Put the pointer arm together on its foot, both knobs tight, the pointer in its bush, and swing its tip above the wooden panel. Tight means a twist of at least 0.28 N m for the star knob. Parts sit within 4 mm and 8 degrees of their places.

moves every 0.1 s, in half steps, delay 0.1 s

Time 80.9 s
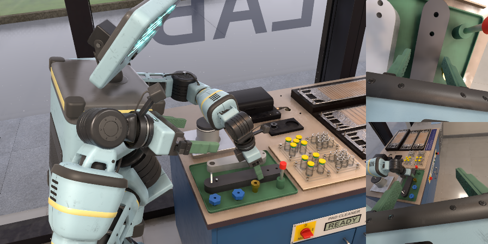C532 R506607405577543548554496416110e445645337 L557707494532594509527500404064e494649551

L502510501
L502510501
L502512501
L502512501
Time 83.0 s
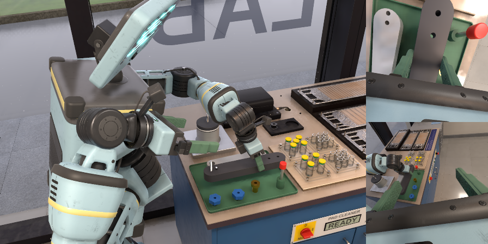C532 R506607405577543548554496416110e445645337 L558697494532594509527500404052e494644551

hold
hold
L494490509499482502500
L490482520499462502500
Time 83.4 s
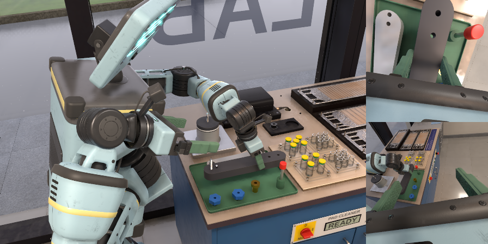C532 R506607405577543548554496416110e445645337 L558696495532594511532500405052e494643551

L487476527500446500500
L487472531502438501500
L484470534501432503500
L484472534499432502500e502486494
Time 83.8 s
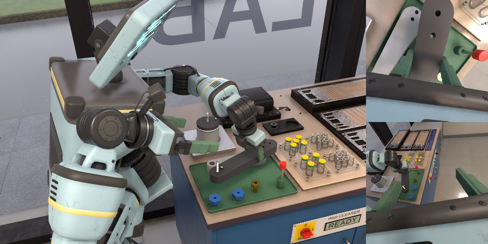C532 R506607405577543548554496416110e445645337 L555690502524594524570500429052e495641550

L482474534499432502500e501486498
L481474536499432502500e500478500
L481476536502432501500e498460504
L480476537502432501500e500444506
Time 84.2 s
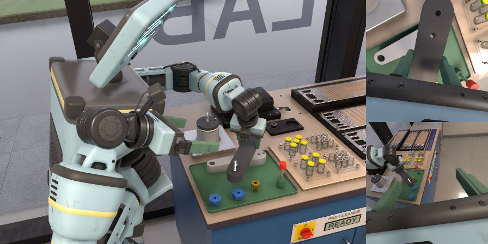C532 R506607405577543548554496416110e445645337 L551685510509594532596500473052e495636550

L479478535499432502500e497452507
L481476536499432502500e494458510
L481476536500432500500e493458512
L479480535500432500500e491468516
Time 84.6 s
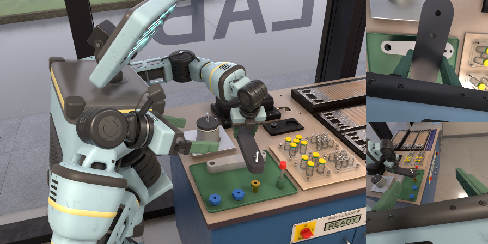C532 R506607405577543548554496416110e445645337 L547681517492594532597500524052e494626552

L480478533500432500500e491470518
L483480532500432500500e487472521
L483482532500432500500e487484527
L483478532499432497500e486490533
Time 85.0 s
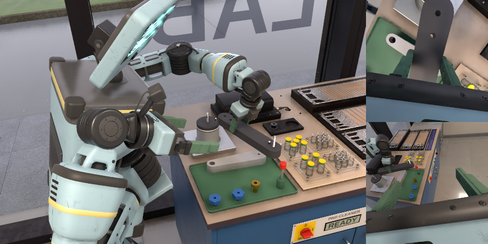C532 R506607405577543548554496416110e445645337 L542677524477594524573500569052e492621556

L483482532498432499500e484494539
L483484532500432500500
L483486532502432501500
L483484532501432498500
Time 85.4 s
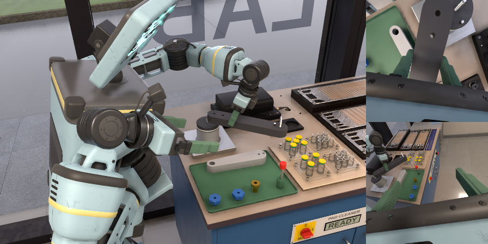C532 R506607405577543548554496416110e445645337 L539674531468594510529500596052e489621564

L483490532501432498500
L485494533501436498500e471496551
L487496527500446500500e475494541
L492496520500460500500e478496532
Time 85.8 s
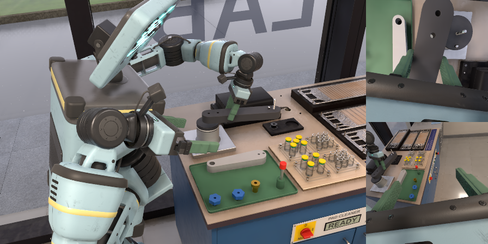C532 R506607405577543548554496416110e445645337 L535673538468594494482500598052e484620575

L496498509501480498500
L499498502501494498500
hold
L502498501501500498500
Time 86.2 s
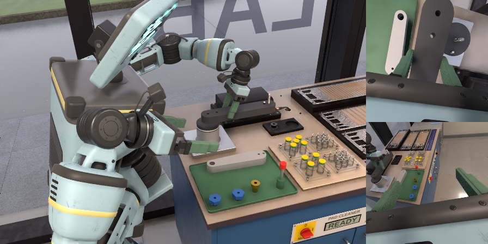C532 R506607405577543548554496416110e445645337 L535673539469595491473500596052e482620577

L500498504
L501498520
L501498539
L501498556499500497500
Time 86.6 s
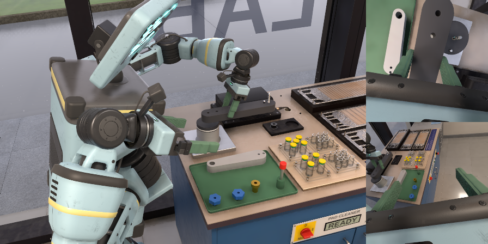C532 R506607405577543548554496416110e445645337 L535673544469595492473500596052e481621578

L500498563
L500496563
L502498555501500498500
L501506535e492498510
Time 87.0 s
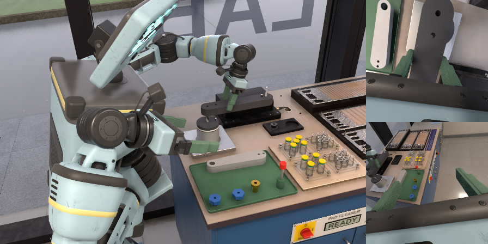C532 R506607405577543548554496416110e445645337 L535673557470595491473501596052e478622583

L500512517
L500508506
hold
hold
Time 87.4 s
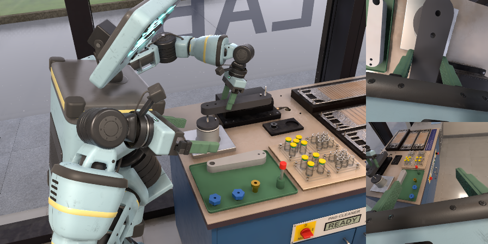C532 R506607405577543548554496416110e445645337 L535675559470595491473500596052e477622584

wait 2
L503498499
L503502499
L501504498
L500506500
L500506500
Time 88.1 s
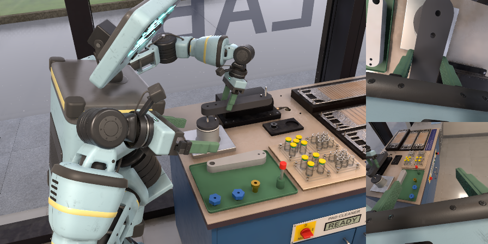C532 R506607405577543548554496416110e445645337 L535676559470595491473500596052e477623584

L500504500501500498500
L500500500
hold
hold
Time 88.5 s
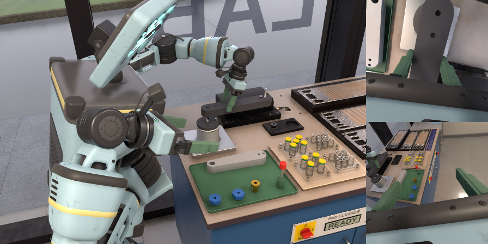C532 R506607405577543548554496416110e445645337 L535677559470595491473500596052e477623584

L500508500
L500520500
L500526500
L502524501
L502520501
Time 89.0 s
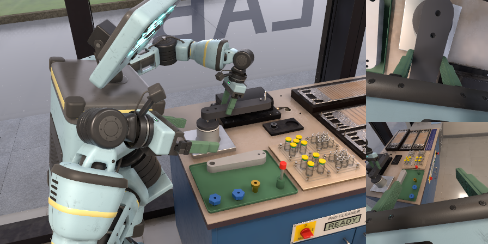C532 R506607405577543548554496416110e445645337 L535681559470595491473500596052e477626584

L500516500
L500512500
L500510500
hold
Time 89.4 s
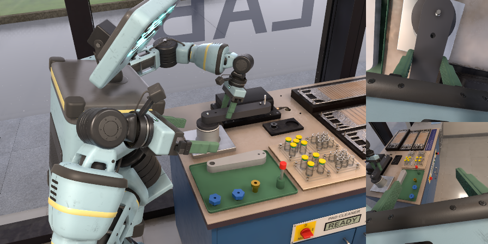C532 R506607405577543548554496416110e445645337 L535685559470595491473500596052e477628584

hold
hold
L500500500500500500515
hold
hold
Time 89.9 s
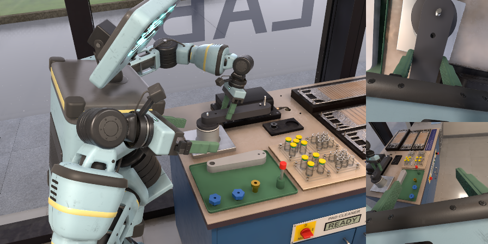C532 R506607405577543548554496416110e445645337 L535686559470595491473500596052e478628584

hold
hold
hold
L502490501
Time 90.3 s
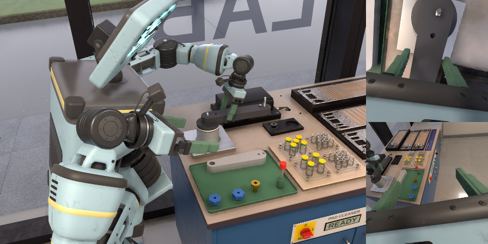C532 R506607405577543548554496416110e445645337 L535686559470595491473500596067e478628584

L506468502
L505448493e501468492
L503440477501500498500
L496452451502500494500
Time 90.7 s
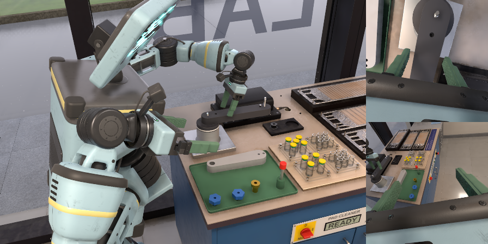C532 R506607405577543548554496416110e445645337 L536678558470595491473500596067e478622583

L484480416503500493500
L478500394504498491488
L477512387504498491500e512490481
L479518388502498490500e517490474
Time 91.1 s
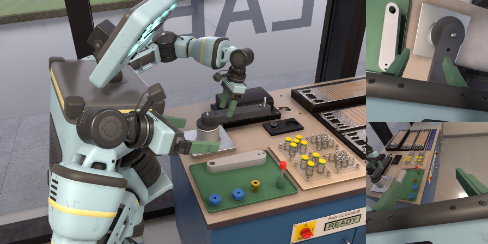C532 R506607405577543548554496416110e445645337 L533674539476597494472499596056e479620580

L478526390502498490500
L480530390502498490500
L480532390501498492500
L480534390502500490500
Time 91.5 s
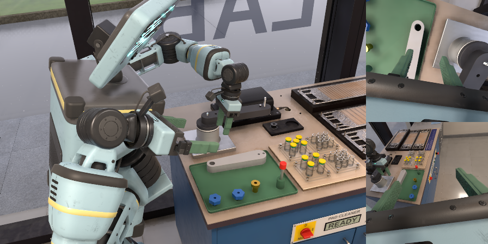C532 R506607405577543548554496416110e445645337 L528680515484599496471499596055e485620572

L480536390502500490500e532504437
L481536393502498490500e532502431
L481538393502498490500e530508426
L480544395502498490500e528514421
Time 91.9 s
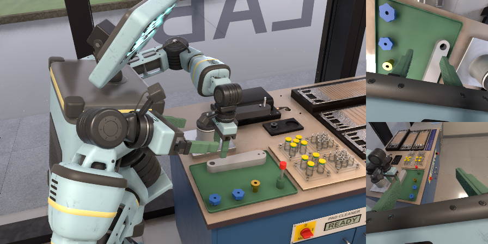C532 R506607405577543547554496416110e445645337 L524688492491600497470500595055e492622557

L481546397503498488500
L481552408502498490500
L484548422501500492500
L491546449500500494500
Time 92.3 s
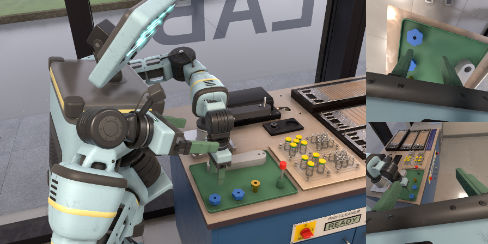C532 R506607405577543547554496416110e445645337 L520698471498600499469500595055e496626540

L495544474500500494500
L499532493
hold
hold
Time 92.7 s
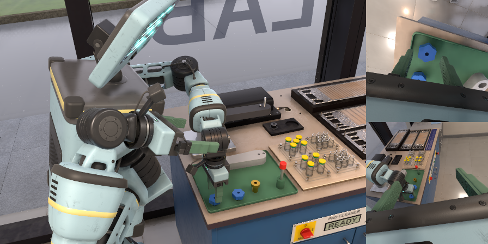C532 R506607405577543548554496416110e445645337 L519706465501600500469500595055e497630536

L500500500
hold
L500504500
L502506501
L502510501
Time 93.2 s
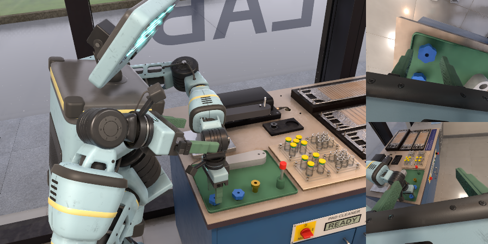C532 R506607405577543548554496416110e445645337 L519707465501600500469501595055e497630536

L500510500
L500510500e502516501
L501510498e501524503
L500510500e501522503
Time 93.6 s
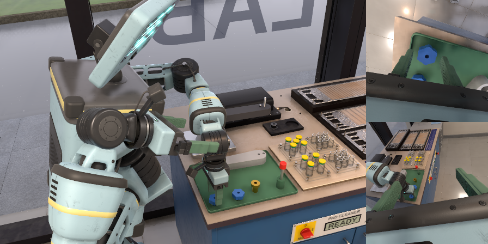C532 R506607405577543548554496416110e445645337 L519709465501600500469501595055e497633536

L500510500
L498512499
L500510500
L500508500
